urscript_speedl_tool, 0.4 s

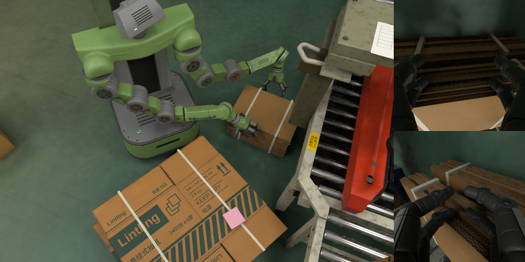R 294 1498 870, 70 70 -13, -63 70 34, 13, tips 18 -15 147, 18 14 147, -18 15 147, -18 -15 146. L 441 1503 1151, -1 94 -33, 87 -16 -47, 97, tips 18 57 147, 18 -57 147, -18 -55 147, -18 55 146. Camera 1671, -2 86 51, 100 2 0

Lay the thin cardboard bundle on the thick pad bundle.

speedl(in_tool([0.012, 0.021, 0.022, 0.00, 0.00, 0.00]), a=5) # right
rq_move(228) # right
set_thumb([0.000, 0.000, 0.000]) # right
set_index([0.000, 0.000, 0.000]) # right
set_middle([0.000, -0.002, 0.000]) # right
set_ring([0.000, 0.004, -0.001]) # right
speedl(in_tool([0.002, -0.003, 0.027, 0.00, 0.00, 0.00]), a=5) # left
rq_move(59) # left
set_thumb([0.000, 0.000, 0.000]) # left
set_index([0.000, 0.000, 0.000]) # left
set_middle([0.000, -0.002, -0.002]) # left
set_ring([0.000, 0.003, 0.000]) # left
